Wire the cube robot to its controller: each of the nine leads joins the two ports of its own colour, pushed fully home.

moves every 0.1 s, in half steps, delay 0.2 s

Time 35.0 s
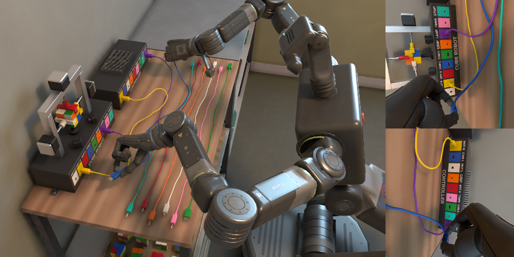C545 R477713563475565572405499468005t515531624i516560626m507544568r490540560l479540555e568668590 L445713430445564446571501429003t515467624i515440625m507456567r491460559l479460553e517676366

R435506389498450502500t501510498m500500498l500501498e447506466 L478508552502550500500m500499498r500499499l500499499
R436514401498448502500t501511497i501490497m500501498r500501498e452514470 L474514548502552500500
R440520418498448502500i502489496m500501498r500501498e458520473 L471520542502552500500
R445524442498448502500t501511497i502488496m500501498l500500499e471522486 L470524532500552500500i502511496r500498499l500499499
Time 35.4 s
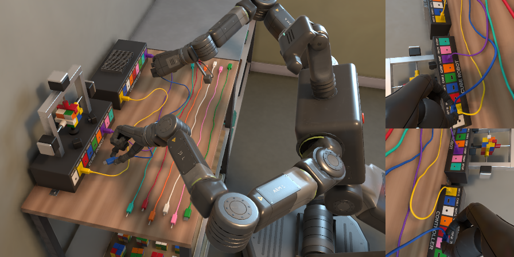C545 R464713539452565559422499438005t515532624i516559626m507544566r490541558l478541553e558667583 L441713442431564468542500409004t515467624i515440625m507456564r490459557l479460552e518677364

R455526465498450502500r500501499 L472524524500552500500
R469524486498452500500r500501499 L477522514502548502500
R480522498498456500500 L480518506502544502500e488546501
R486514505498462502500 L486514501502538502500
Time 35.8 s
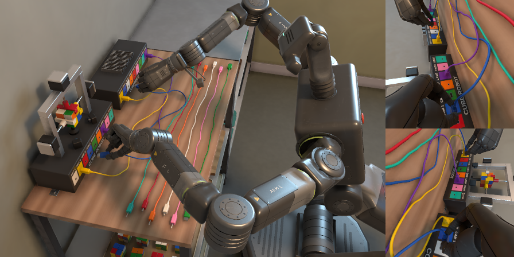C545 R452717525435565539448499415005t515532624i516559626m507545563r490542557l478541551e552670579 L434718449424565494508500400004t515467624i516440625m507455563r490458556l478458551e516679365

R490512507500468502500t502510497i502491497 L490510499500534502500
R492506507500478502500t502507498i501494498 L494504500500524502500
R496502504t501505499i500495499m500499501r500500501l501500501 L496500502
R500498502500496500500i500495498m500499502r500499502 L500498504500504500500
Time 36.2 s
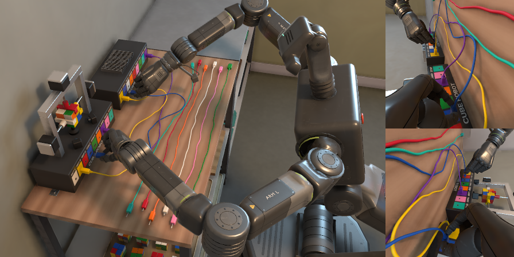C545 R448721524426565520472498404005t515532624i516559626m507546563r490543556l478541551e552671580 L430721451425565515482502402004t515467624i516440625m507455563r490457556l478458551e515688365

Rm500499503l501499502e494504496
R502498500r500499502
hold
hold
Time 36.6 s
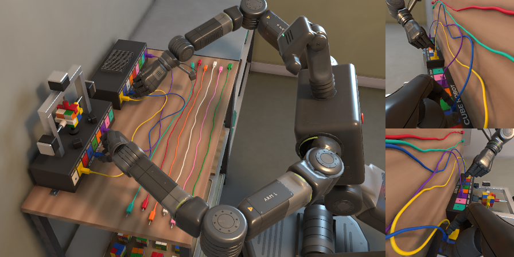C545 R447722524425565516477498403006t516531625i516560625m507544565r490542558l478541552e552674581 L430722451426564519477502403004t515467624i516440625m507455563r490457556l478458551e514690365

hold
L502498502
R504498500
L502496504
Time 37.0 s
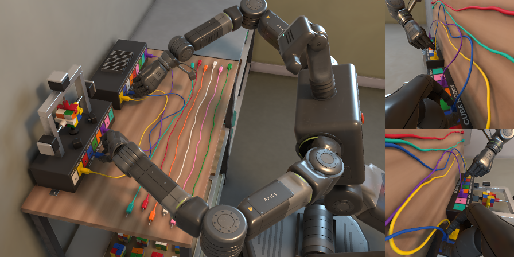C545 R447722524425565516477498403006t516531625i516560625m507544566r490542559l479540553e552674580 L430722451426564519477502403004t515467624i516440625m507455563r490457556l478458551e514690365

hold
R504496500
hold
hold
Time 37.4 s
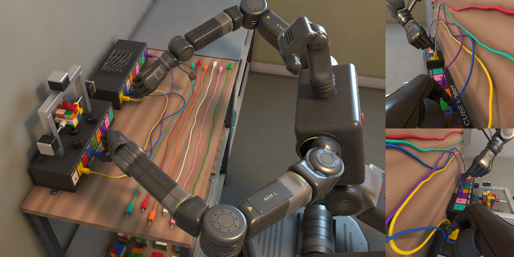C545 R447722524425565516477498403006t516531625i516560625m507544566r490542559l479540553e552674580 L430722451426564519477502403004t515467624i516440625m507455563r490457556l478458551e514690366

R498498500504502500500 L500498500498500502500
R494498500508502497500 L498498500t502489497i501510497
R492498501 L494496502498500502500
R492498501 L492496503
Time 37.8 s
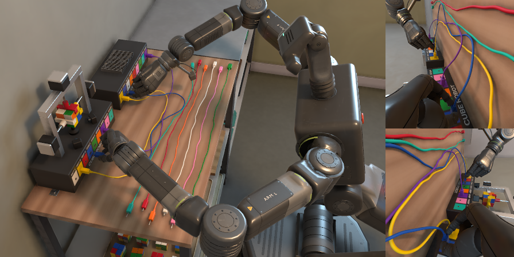C545 R447722524426564518476500403006t516531625i516560625m507544566r490542559l479540553e552673580 L429722451425564519477501403004t515467624i516440625m507455563r490457556l478458551e514690366

R494498502500502500500 L494496502
R496498502 L496498502
R498496502t500507498
R498498502t500508498i501494499
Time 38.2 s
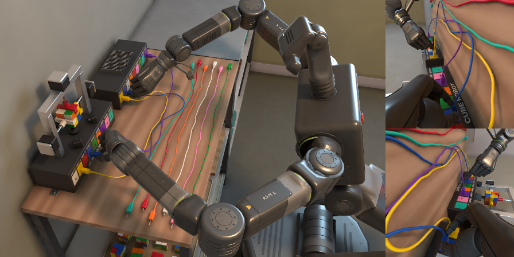C545 R445722524427565520475502403006t516531625i516559625m507544566r490542559l479540553e550673578 L428722452425564518477500403004t516467624i515440625m507455563r490457556l478458551e513690367

Rt500510497i501493498m500500499r500501499l500501499
Ri501491498m500500498r500501498
Rt500509498i501492498
Rt500509497i501491497m500501498r500501498l500500499
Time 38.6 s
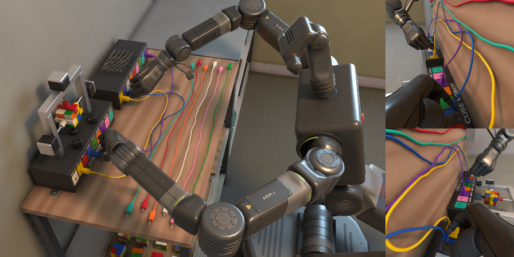C545 R445721524427565520475502403005t516532624i516560625m507544566r490542559l478541553e550673578 L428722452425564518477501403004t516467624i515440625m507455563r490457556l478458551e513690367

Rt500511497i502489497
Rt500512496i502489496
Rl500501499
Rm500500499
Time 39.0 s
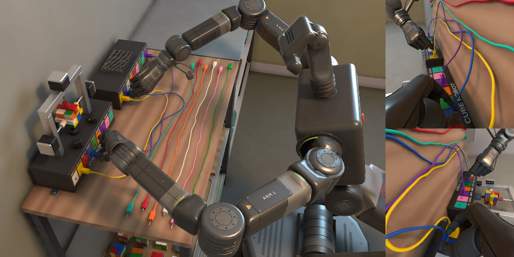C545 R445721524427565520475502403005t516532624i516559626m507545564r490543557l478541552e550673578 L428722452425564518477501403004t516467624i515440625m507455563r490457556l478458551e513690367

R502498502
R508496499 L506496502
R512494497 L512496503
R508492497t501508498i501492498 L508496503
R500494500t500505499i500495499m500499501l501499501 L502496502
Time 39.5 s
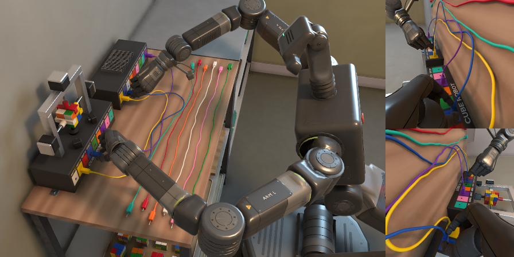C545 R445721524427565520475502403005t515533624i516559625m507545563r490543556l478542551e550673578 L428722452425564518477501403004t516467624i515439625m507455563r490457556l478458551e513690367

R496496502m500499502r500499502l501499502 L496496502
R496500502t501505499m500499503 L496498502
L498498502
Lt500490497i502511496
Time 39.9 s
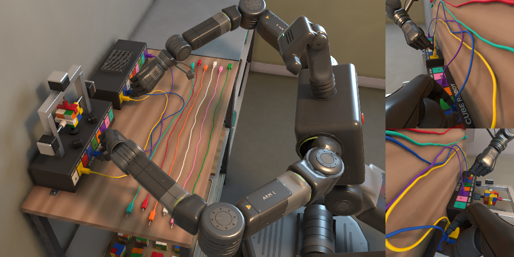C545 R445721524427565520475502403005t515532624i515560626m507544564r490543557l478541552e550673578 L428722452425564518477501403004t516467624i515440625m507455563r490457556l478458551e513690367

R500498500m499500501r500499501l500499501 L500498502
hold
Rm500500501
Rt499507498i501493498
